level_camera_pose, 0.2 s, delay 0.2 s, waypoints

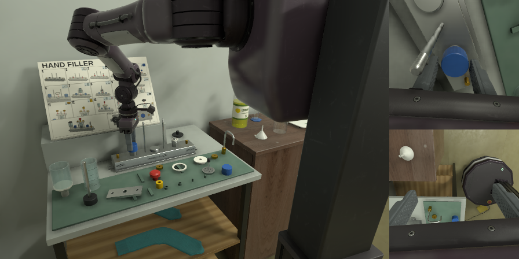R 427 169 1003, 0 100 -1, 54 -1 -84, 110. L -245 449 917, 0 100 0, -2 0 -100, 45. Camera 531, 0 39 92, 100 -1 0
R607542501500600499554499416110 L439612479500600500498500400045

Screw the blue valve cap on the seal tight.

L439612478500600500576500435045
